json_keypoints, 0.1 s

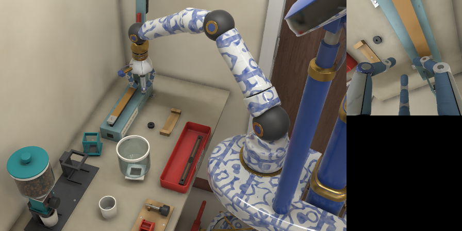R 609 -91 908, 0 0 -100, 66 -75 0, 41, tips 0 -29 146, 25 14 146, -24 14 146. Base. Camera -165 931 2022, 37 -60 -71, -85 -52 -1
{"arm": {"points": [608.3, -90.9, 1027.5, 588.6, -67.8, 907.5, 629.0, -113.5, 907.5], "thumb": [0.0, -28.5, 146.4], "index": [25.1, 14.2, 146.5], "middle": [-24.2, 14.3, 146.1]}, "base": [0.0, 0.0, 0.000]}

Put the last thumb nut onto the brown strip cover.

{"arm": {"points": [580.4, -75.2, 1017.3, 552.4, -61.1, 897.5, 607.7, -86.9, 897.1], "thumb": [0.0, -28.8, 146.3], "index": [25.2, 14.4, 146.4], "middle": [-24.8, 15.1, 146.1]}, "base": [-0.1, 0.1, 0.000]}
